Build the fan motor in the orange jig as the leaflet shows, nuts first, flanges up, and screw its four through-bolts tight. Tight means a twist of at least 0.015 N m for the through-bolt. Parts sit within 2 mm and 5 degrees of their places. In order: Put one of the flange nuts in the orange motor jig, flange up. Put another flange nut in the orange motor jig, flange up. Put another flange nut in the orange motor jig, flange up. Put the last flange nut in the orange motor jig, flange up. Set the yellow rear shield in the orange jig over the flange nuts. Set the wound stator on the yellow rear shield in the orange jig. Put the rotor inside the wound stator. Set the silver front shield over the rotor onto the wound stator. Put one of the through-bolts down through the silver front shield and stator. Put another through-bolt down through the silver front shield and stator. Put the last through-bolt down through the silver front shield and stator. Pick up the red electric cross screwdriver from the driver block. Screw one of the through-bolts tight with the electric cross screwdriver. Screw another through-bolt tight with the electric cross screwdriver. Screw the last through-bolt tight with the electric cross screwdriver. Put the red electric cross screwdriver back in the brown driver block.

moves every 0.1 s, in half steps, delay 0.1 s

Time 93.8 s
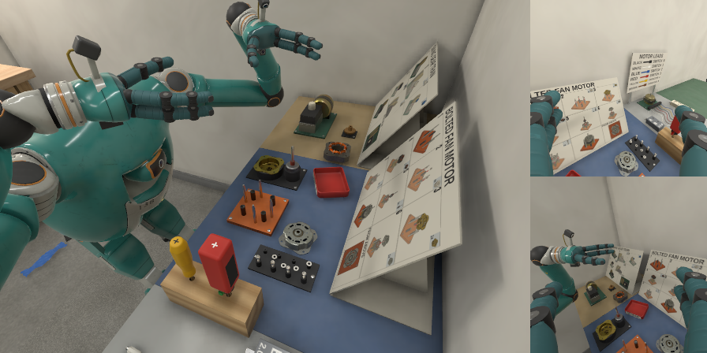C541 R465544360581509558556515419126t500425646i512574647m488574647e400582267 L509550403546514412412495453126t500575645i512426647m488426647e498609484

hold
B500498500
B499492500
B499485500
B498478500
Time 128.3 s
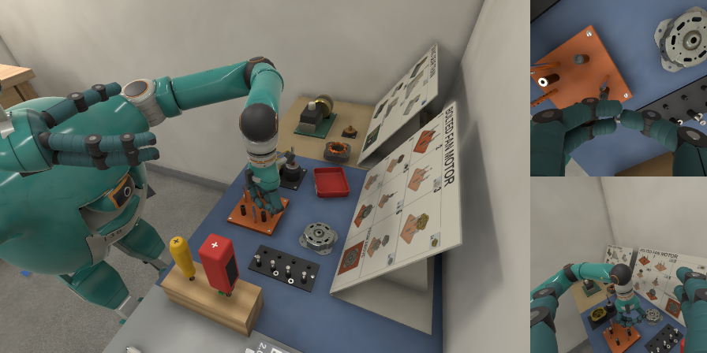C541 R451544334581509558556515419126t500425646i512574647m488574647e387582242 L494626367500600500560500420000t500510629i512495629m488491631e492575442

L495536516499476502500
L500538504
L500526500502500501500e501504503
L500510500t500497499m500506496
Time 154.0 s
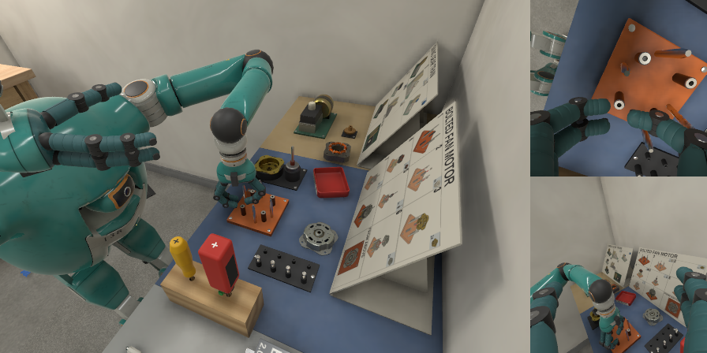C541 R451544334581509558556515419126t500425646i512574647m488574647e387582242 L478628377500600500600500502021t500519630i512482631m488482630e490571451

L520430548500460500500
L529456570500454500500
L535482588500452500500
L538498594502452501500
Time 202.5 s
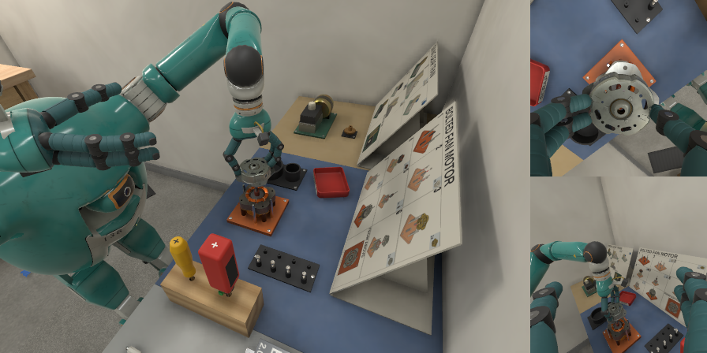C541 R451544334581509558556515419126t500425646i512574647m488574647e387582242 L488605381500600500407500464063t500542646i512463641m488463641e479545455

hold
L500502500500498500500
L498512503500492500500
L496524507500486500500
L497530505e501502503
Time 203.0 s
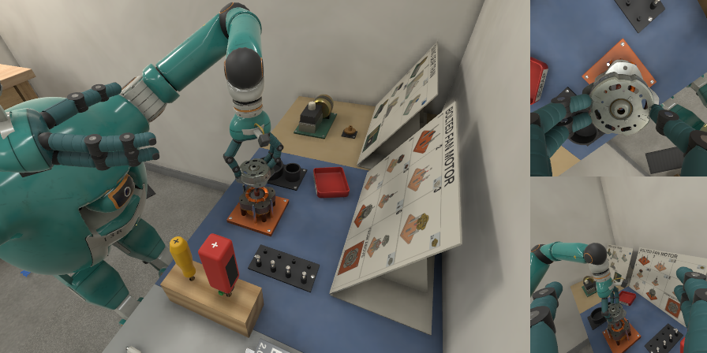C541 R451544334581509558556515419126t500425646i512574647m488574647e387582242 L488608382500600500409500459063t500542646i512463641m488463641e479546456

L499530502500496500500
L499524497
L500520500
L500510500
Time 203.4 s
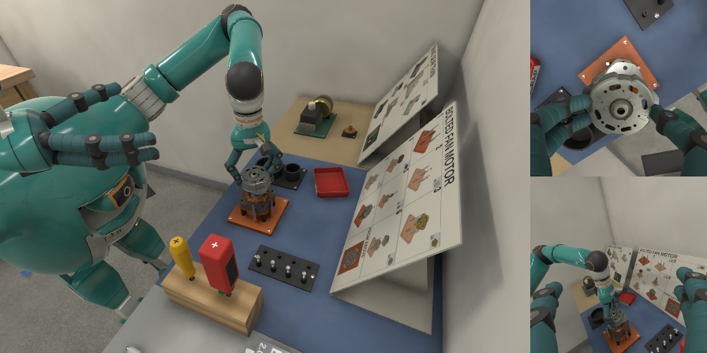C541 R451544334581509558556515419126t500425646i512574647m488574647e387582242 L488613382500600500410500457063t500542646i512463641m488463641e479547456

hold
hold
L500514500
L500528500
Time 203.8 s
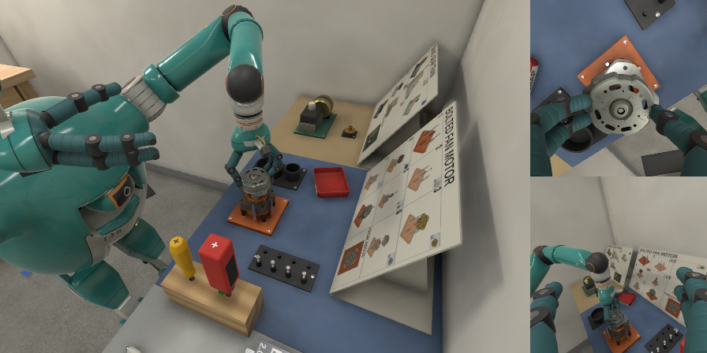C541 R451544334581509558556515419126t500425646i512574647m488574647e387582242 L488615382500600500410500457063t500542646i512463641m488463641e480548456

L502536501
L500538500
L500534500
L500528500
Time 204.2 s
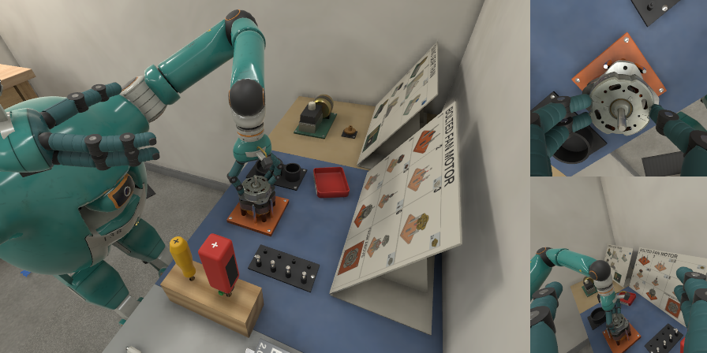C541 R451544334581509558556515419126t500425646i512574647m488574647e387582242 L488623382500600500410500457063t500542646i512463641m488463641e482551455

L500514500
hold
L500500500
hold
Lt500486498i500510497m500509498
Lt500495500i500503500m500503500
Lt500501500i500499501m500499501
Lt500502501i500498504m500498504
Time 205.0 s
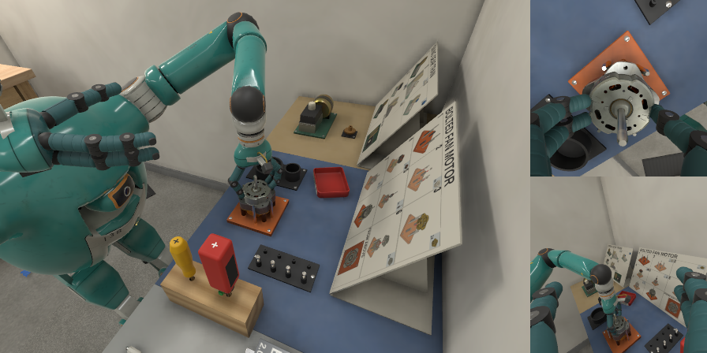C541 R451544334581509558556515419126t500425646i512574647m488574647e387582242 L488625382500600500410500457067t500545646i512461642m488461643e482551455

Lt500503500i500498505m500497505
Lt500504500i500496505m500496504
Lt500505500i500494503m500494502
Lt500503500i500494501m500494501
hold
Li500497500
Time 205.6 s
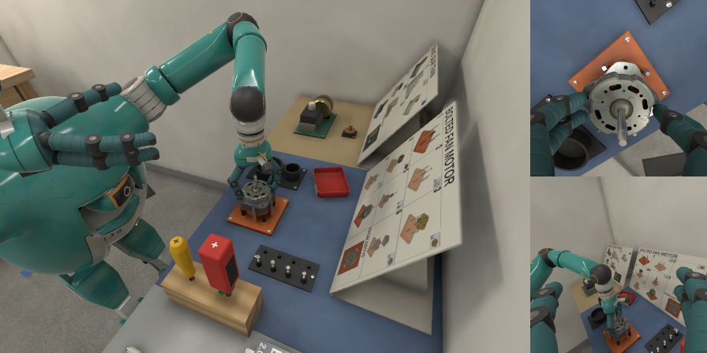C541 R451544334581509558556515419126t500425646i512574647m488574647e387582242 L488625382500600500410500457079t500549646i512454647m488453647e482551455

L500498500
L500476500e493486500
L501454498e489480503
L500450500e488480504
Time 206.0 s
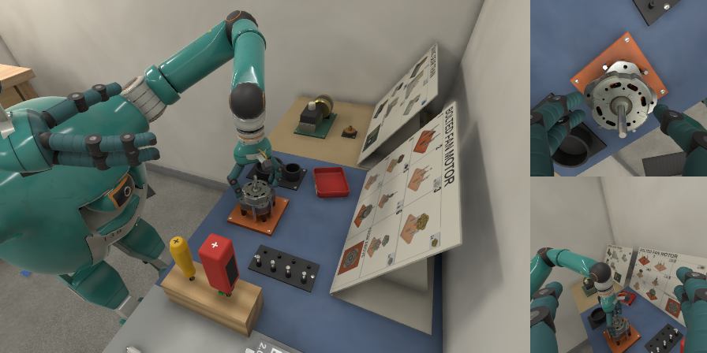C541 R451544334581509558556515419126t500425646i512574647m488574647e387582242 L488620382500600500410500457080t500549646i512452647m488453647e481549455

L500460500
L500478500
L500492500
hold
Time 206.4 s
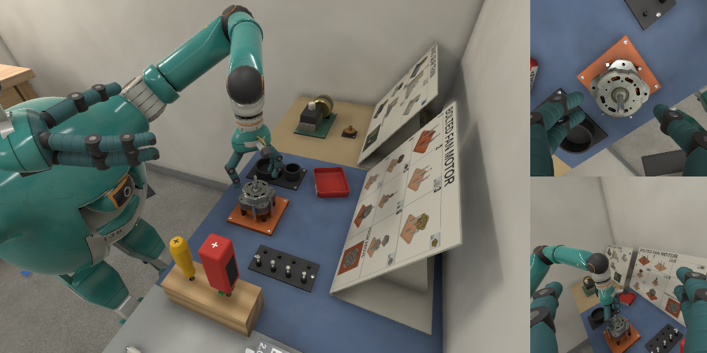C541 R451544334581509558556515419126t500425646i512574647m488574647e387582242 L488615382500600500410500457080t500549646i512452647m488453647e479547456

hold
L500486496t500495498i500504499m500504499
L501472487t500490492i500512489m500511489
L499478467t500488488i500512488m500512488
L501494446t500489487i500512486m500512486
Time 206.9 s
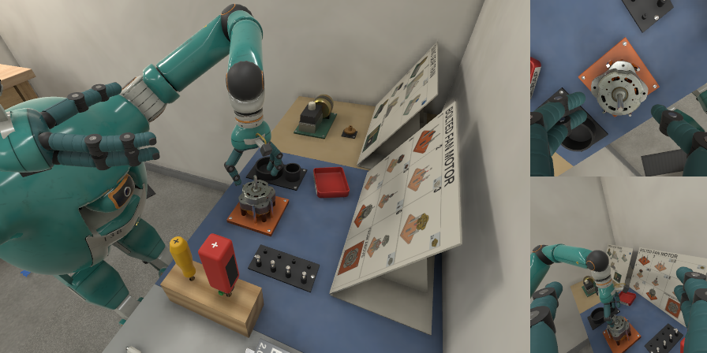C541 R451544334581509558556515419126t500425646i512574647m488574647e387582242 L488611380500600499410500457064t500542642i512461641m488461642e480546453

L501502437t500490490i500510492m500510492
L501502434i500511496m500510496
L500502436t500496498i500510499m500509499e509492437
L501502437t500497499i500512499m500512499e505492435
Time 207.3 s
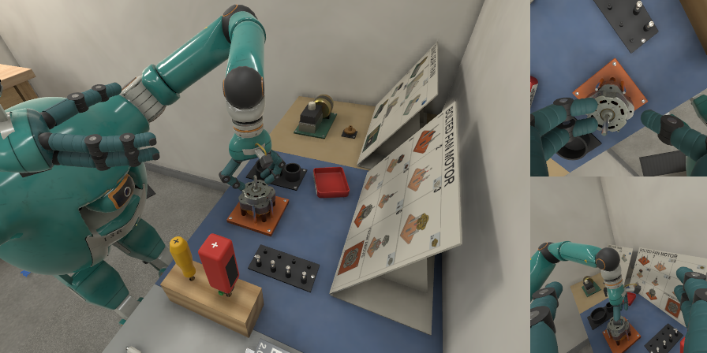C541 R451544334581509558556515419126t500425646i512574647m488574647e387582242 L488611366500600500410500457039t500530629i512474631m488474631e483545439

L501502437t500495500i500505499m500506499
L501508437500498500500t500493501i500505500m500505500
L502518440t500493500i500503500m500503500
L501528446t500499500i500501500m500502500
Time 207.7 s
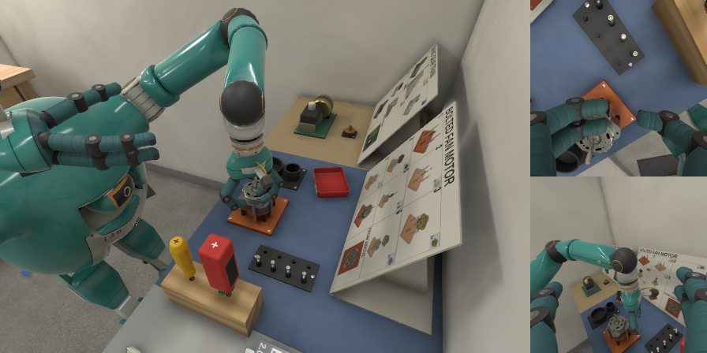C541 R451544334581509558556515419126t500425646i512574647m488574647e387582242 L489612355499600500410500457027t500525629i512481630m488481630e484545428

L500540455t500494496i500507497m500507497
L501552465t500496500i500501500m500501500
L501558475t500495501e505520470
L500558481498498499500t500496499i500502499m500502499
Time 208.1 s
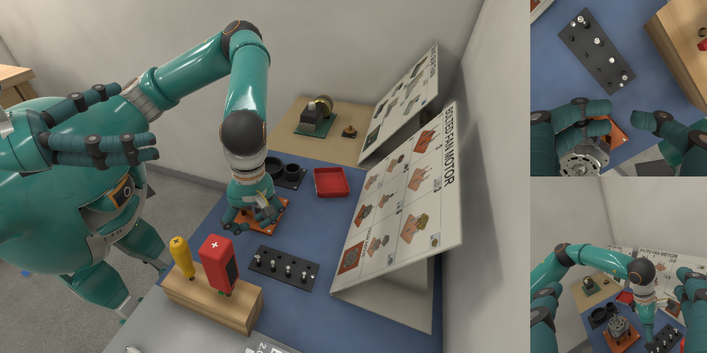C541 R451544334581509558556515419126t500425646i512574647m488574647e387582242 L489622344499600500410500456016t500519628i512486629m488486630e485550416

L499550483t500499501i500499501m500499501
L500542488
L501532494m500498501
L499524497
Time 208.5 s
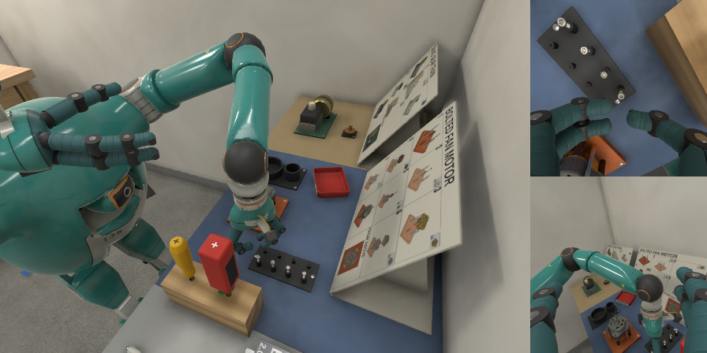C541 R451544334581509558556515419126t500425646i512574647m488574647e387582242 L489632341500600500410500456015t500517629i512485630m488485631e487554413

Li500499500
L500504500
hold
hold
L499510502
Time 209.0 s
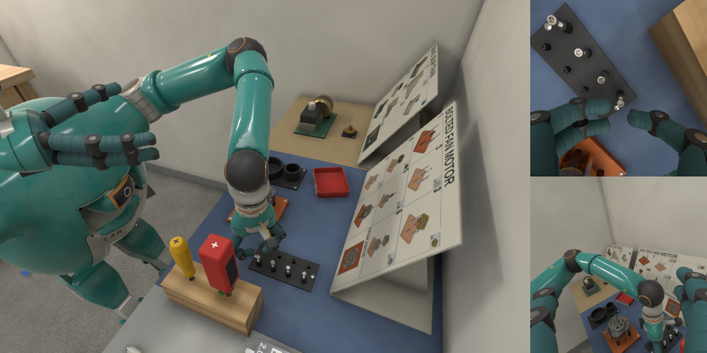C541 R451544334581509558556515419126t500425646i512574647m488574647e387582242 L489634340500600500410500456016t500517630i512484631m488484631e487555412

L496518502
L496522502
L499518502
hold
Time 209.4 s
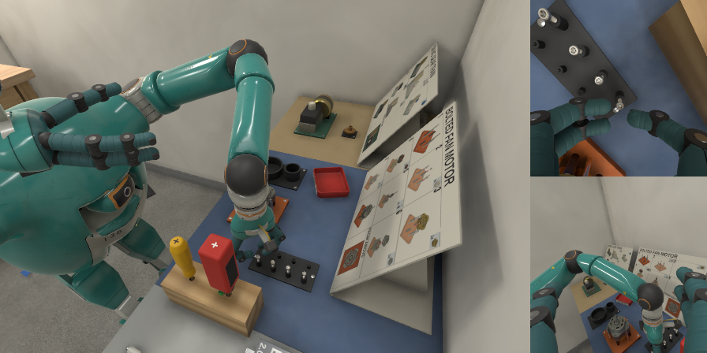C541 R451544334581509558556515419126t500425646i512574647m488574647e387582242 L488638341500600500410500456016t500517630i512484631m488484631e487557412

hold
hold
Lt500494500i500505500m500505500
L500500500
Li500505500m500505500
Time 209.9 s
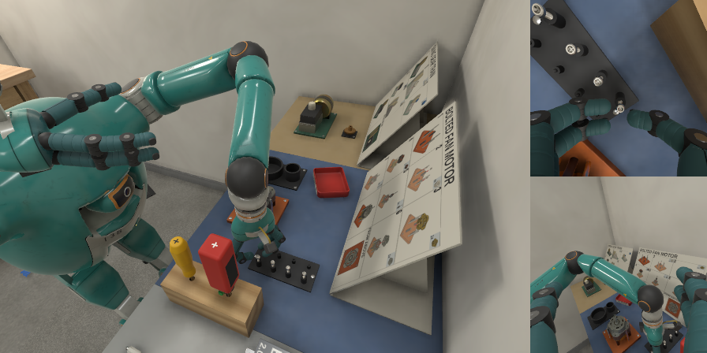C541 R451544334581509558556515419126t500425646i512574647m488574647e387582242 L488638341500600500410500456015t500516630i512485631m488485631e488557412

Lt500496500i500505500m500505500
Lt500497500i500505500m500505500
Lt500496500i500505500m500505500
Lt500501499i500501500m500501500
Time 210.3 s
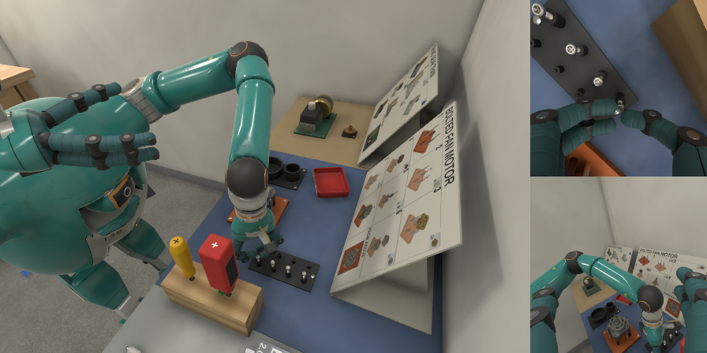C541 R451544334581509558556515419126t500425646i512574647m488574647e387582242 L488638341500600500410500456002t500510630i512491631m488492631e488557412

Lt500499498i500501499m500500499
Lt500498498i500502498m500500499
Lm500501499
Lm500502499
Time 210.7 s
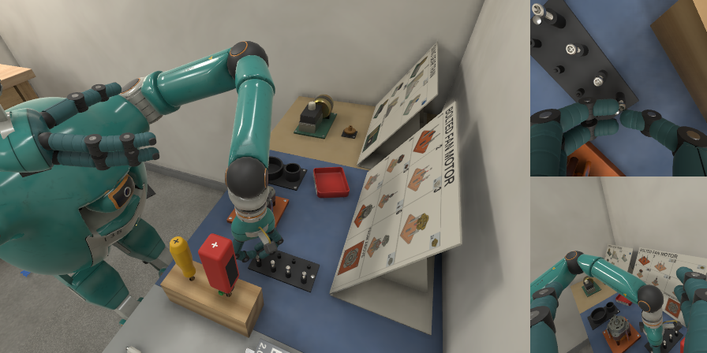C541 R451544334581509558556515419126t500425646i512574647m488574647e387582242 L488638341500600500410500456000t500510629i512492631m488493630e488557412

Li500503499
Lt500498499
hold
Lt500497499
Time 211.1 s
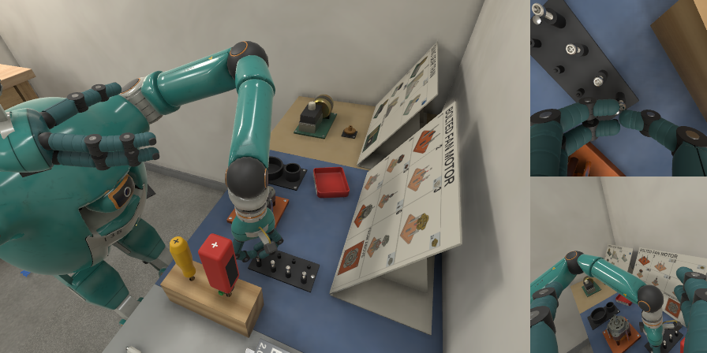C541 R451544334581509558556515419126t500425646i512574647m488574647e387582242 L488638341500600500410500456000t500509629i512493630m488495629e488557412

L500492500
L500480500m500501500
L501466503
L500458507
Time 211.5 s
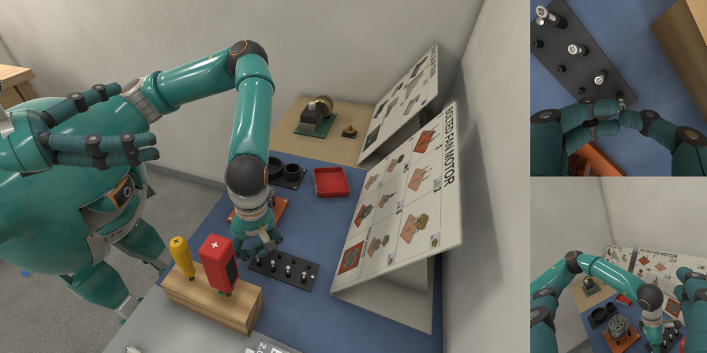C541 R451544334581509558556515419126t500425646i512574647m488574647e387582242 L488636341500600500410500456000t500508629i512493630m488495629e487556413

L502456527t500498499i500502499m500501500
L506458558i500502500e496470559
L509462581e495470580
L509462588m500501500
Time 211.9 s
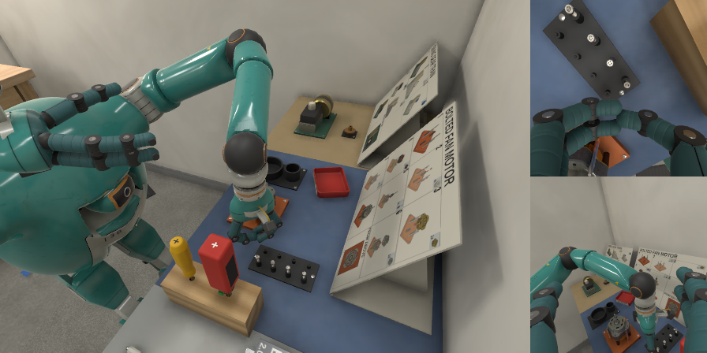C541 R451544334581509558556515419126t500425646i512574647m488574647e387582242 L489626350500600499410500456000t500506628i512495630m488496629e486550425

L509464588t500498499
L510460586
L506476570t500499500
L503500544
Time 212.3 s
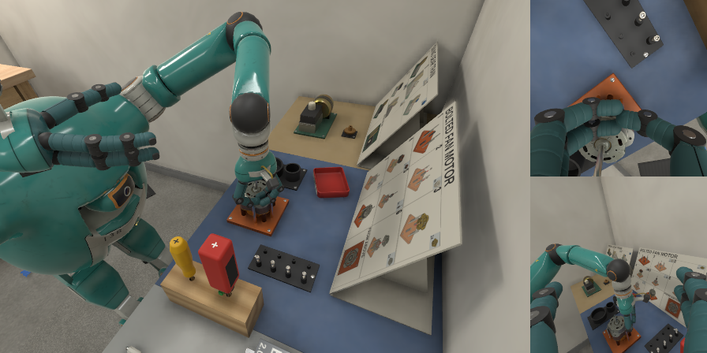C541 R451544334581509558557515419126t500425646i512574647m488574647e387582242 L491618368500600499410500456000t500506628i512496630m488496630e484548444

L502512520
Lm500501500
L500502500
hold
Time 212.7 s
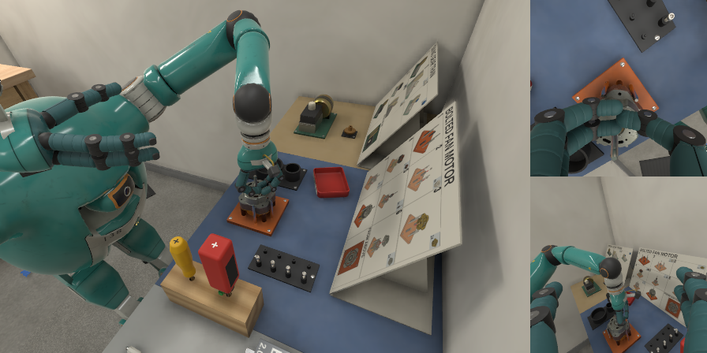C541 R451544334581509558556515419126t500425646i512574647m488574647e387582242 L491620372500600499410500456000t500506629i512496630m488496630e484549446

hold
L498512468t500500499i500499500m500499500e505496465
L495526436t500504500i500495500m500495500
L493534413t500509501i500490501m500490501
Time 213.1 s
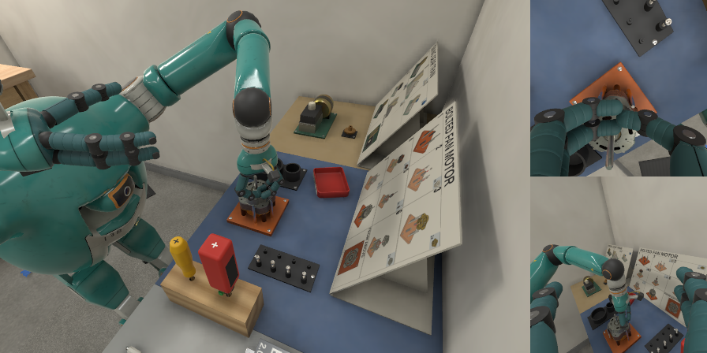C541 R451544334581509558556515419126t500425646i512574647m488574647e387582242 L491622368500600500410500456000t500507629i512495630m488496630e484548443

L493536406t500510501i500489501m500489501
L491536405e506516403
L492536410i500496500e500518408
L493534435
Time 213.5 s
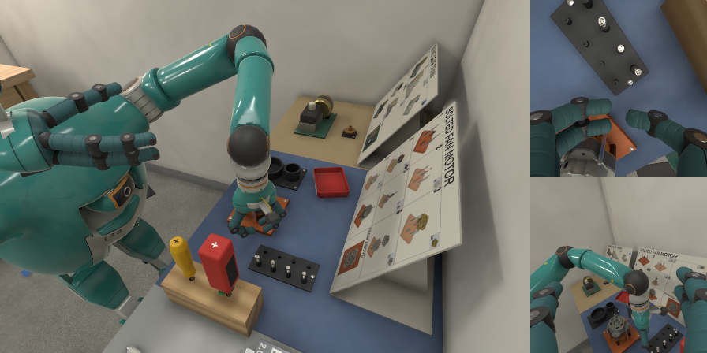C541 R451544334581509558556515419126t500425646i512574647m488574647e387582242 L489630346500600500410500456015t500517629i512484631m488485631e487553418

L495530462
L499516483
hold
hold
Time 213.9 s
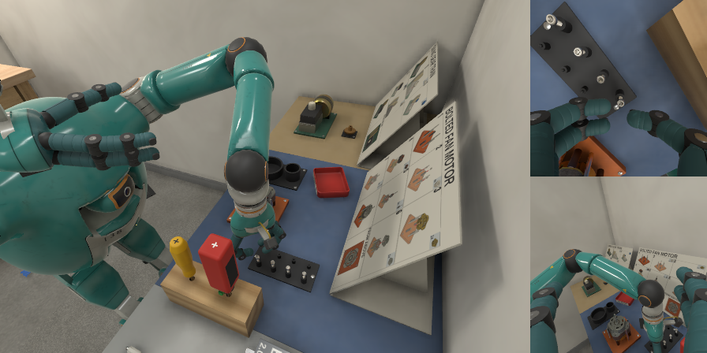C541 R451544334581509558556515419126t500425646i512574647m488574647e387582242 L489634340500600500410500456016t500517630i512484631m488484631e487555412

hold
L499510502
L498520503
L498522503
L499518502500502500500
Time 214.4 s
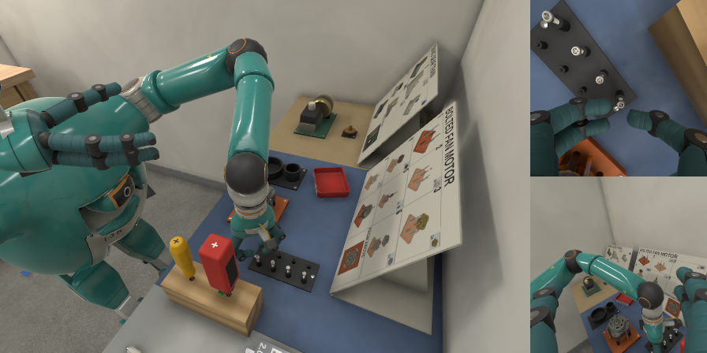C541 R451544334581509558556515419126t500425646i512574647m488574647e387582242 L488636341500600500410500456016t500517630i512484631m488484631e487556412

hold
L500504500
hold
hold
Lt500494500i500505500m500505500
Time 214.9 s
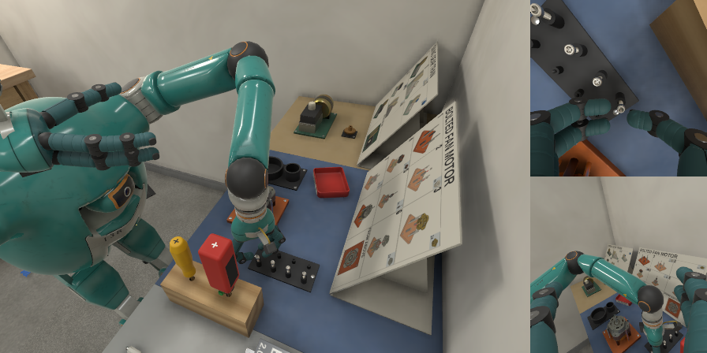C541 R451544334581509558556515419126t500425646i512574647m488574647e387582242 L488639341500600500410500456016t500517630i512484631m488484631e488557412

hold
L501500498i500505500m500505500
Lt500496500i500505500m500505500
Lt500497500i500505500m500505500
